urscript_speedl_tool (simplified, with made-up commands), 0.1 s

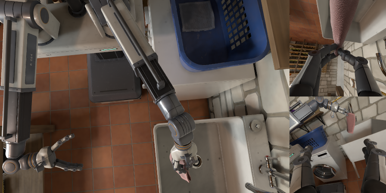R -307 804 -123, 98 7 18, 14 38 -92, 126, tips 0 -75 146, 12 74 147, -12 74 147. L 148 759 -173, 17 71 -68, 97 1 25, 0, tips 0 7 145, 12 -8 147, -12 -7 145. Camera 1866, -1 99 14, 100 1 0

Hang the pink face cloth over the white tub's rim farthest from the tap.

right: speedl(in_tool([0.000, 0.000, 0.000, 0.00, 0.00, 0.00]), a=5)
right: rq_move(0)
right: set_thumb([0.000, 0.000, 0.000])
right: set_index([0.000, 0.000, 0.000])
right: set_middle([0.000, 0.000, 0.000])
left: speedl(in_tool([0.074, -0.080, 0.210, 0.15, 0.00, 0.26]), a=5)
left: rq_move(255)
left: set_thumb([0.000, 0.000, 0.000])
left: set_index([0.000, 0.000, 0.000])
left: set_middle([0.000, 0.000, 0.000])
